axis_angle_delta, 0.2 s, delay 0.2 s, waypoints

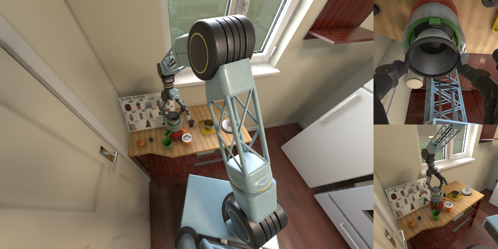R 556 403 283, -29 -14 -95, 39 -92 2, 85, tips 0 -59 176, 30 95 176, 0 49 178, -30 97 176. Camera 13 216 920, 59 10 -80, 17 -99 0

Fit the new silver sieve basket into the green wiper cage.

position: 0.0 -0.1 -2.6; rotation: 0.34 -0.28 -0.90 0.8; gripper: 7.0; thumb: 0.0 1.7 -0.1; index: 0.0 0.0 0.0; middle: 0.0 -2.5 -0.4; ring: 0.0 0.0 0.0
